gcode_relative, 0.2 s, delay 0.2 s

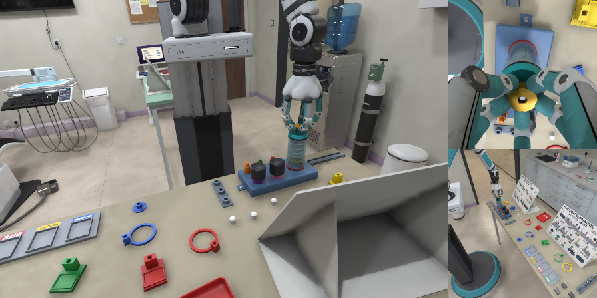R 456 283 1033, 0 0 -100, 81 -59 0, 25, tips 0 -21 146, 19 -6 145, 12 16 145, -12 16 146, -19 -6 145. Base. Camera 1064 8 1319, -87 7 -48, 12 99 -7

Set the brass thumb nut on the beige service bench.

G91 G1 X-0.3 Y0.0 Z0.1 A0.0 B0.0 C22.5 S9.9
